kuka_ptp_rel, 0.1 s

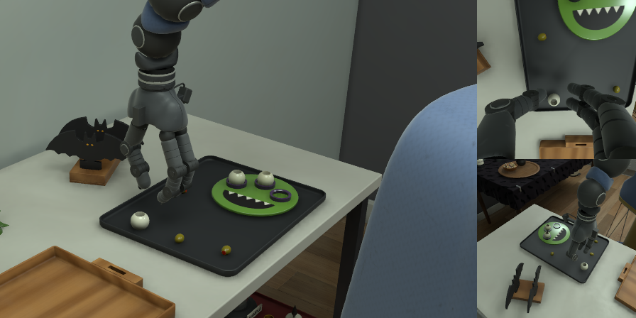R joints 131 -6 -126 99 -45 35 -12, 674 206 78, 0 -1 -100, -89 -46 1, 37, tips 0 -30 176, 15 29 178, -15 29 179. Torso joints 498. Camera -434 597 670, 82 -40 -42, -42 -91 6

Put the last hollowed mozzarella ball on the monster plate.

PTP_REL {A1 -0.01, A2 -0.97, A3 0.02, A4 -0.43, A5 0.42, A6 0.09, A7 -2.24}
GRIP(37.1)
